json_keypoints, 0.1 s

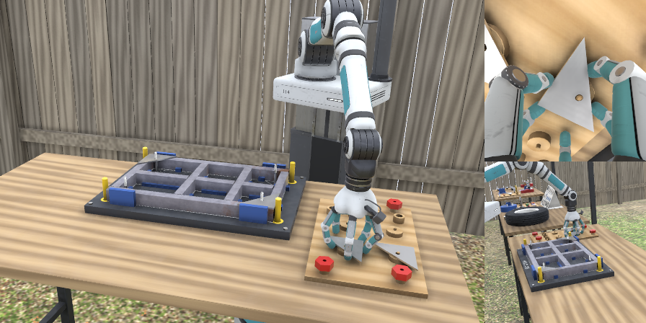R 581 403 5, 0 0 -100, 1 -100 0, 87, tips 0 -37 146, 51 -16 147, 26 36 147, -43 59 147, -35 -11 147. Base. Camera 1562 786 597, -76 -55 -35, -59 80 2
{"arm": {"points": [580.1, 403.7, 125.4, 580.2, 456.8, 5.2, 580.9, 349.4, 5.6], "thumb": [0.0, -37.1, 146.2], "index": [50.8, -15.8, 146.9], "middle": [26.5, 35.8, 146.8], "ring": [-43.2, 59.3, 146.6], "little": [-35.2, -11.3, 146.6]}, "base": [0.0, 0.0, 0.000]}

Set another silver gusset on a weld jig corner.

{"arm": {"points": [579.2, 405.0, 128.1, 579.2, 450.6, 7.9, 579.8, 358.2, 8.3], "thumb": [0.0, -30.5, 144.7], "index": [45.1, -16.6, 146.5], "middle": [20.2, 29.6, 144.9], "ring": [-43.5, 59.6, 146.5], "little": [-28.7, -10.5, 144.9]}}
